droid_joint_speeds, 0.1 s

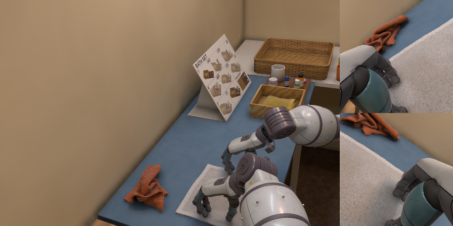R joints 37 26 -40 123 3 -92 50, 587 -71 830, 1 0 -100, 100 -8 1, 53, tips 21 21 153, 30 94 155, 6 94 154. L joints 58 50 -64 123 21 -74 64, 603 146 830, 2 0 -100, -100 7 -2, 52, tips 21 -22 153, 30 -94 155, 6 -95 154. Torso joints 500. Camera 343 943 1693, 38 -77 -50, -91 -40 -8

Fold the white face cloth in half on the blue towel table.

[-0.01, 0.00, 0.00, -0.02, -0.01, 0.03, 0.00, 0.56, 0.000, 0.000, 0.000, 0.000, 0.000, 0.000, 0.000, 0.000, 0.000, -0.03, -0.01, -0.01, -0.03, -0.03, 0.03, 0.00, 0.56, 0.000, 0.000, 0.000, 0.000, 0.000, 0.000, 0.000, 0.000, 0.000, 0.000]
